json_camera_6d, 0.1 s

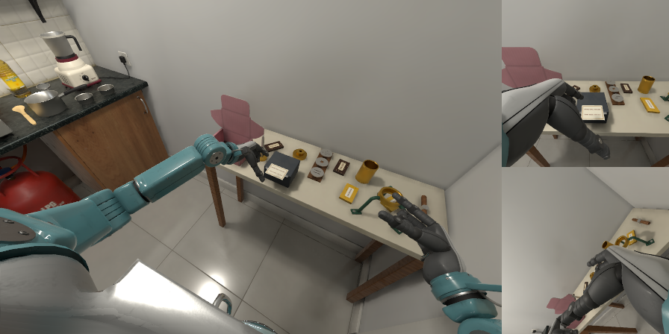R 289 80 407, -61 -66 44, 70 -19 69, 72, tips 15 -12 123, 16 105 124, 6 44 74. L 46 -5 680, 63 61 48, -18 71 -68, 72, tips 15 12 123, 16 -106 124, 6 -44 74. Base. Camera 1469, 0 -69 -73
{"right": {"position": [0.289, 0.080, 0.407], "rotation": [0.367, -0.727, -0.581, 0.701, -0.195, 0.686], "gripper": 0.072, "thumb": [0.015, -0.012, 0.123], "index": [0.016, 0.105, 0.124], "middle": [0.006, 0.044, 0.074]}, "left": {"position": [0.046, -0.005, 0.680], "rotation": [0.753, -0.344, -0.561, -0.177, 0.715, -0.677], "gripper": 0.072, "thumb": [0.015, 0.012, 0.123], "index": [0.016, -0.106, 0.124], "middle": [0.006, -0.044, 0.074]}, "base": [0.000, 0.000, 0.000]}

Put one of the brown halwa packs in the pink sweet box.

{"right": {"position": [0.290, 0.079, 0.409], "rotation": [0.368, -0.728, -0.579, 0.700, -0.192, 0.687], "gripper": 0.072, "thumb": [0.015, -0.012, 0.123], "index": [0.016, 0.106, 0.124], "middle": [0.006, 0.043, 0.075]}, "left": {"position": [0.046, -0.005, 0.682], "rotation": [0.753, -0.345, -0.560, -0.177, 0.714, -0.678], "gripper": 0.072, "thumb": [0.015, 0.012, 0.123], "index": [0.016, -0.106, 0.124], "middle": [0.006, -0.044, 0.075]}, "base": [0.024, 0.009, -0.045]}
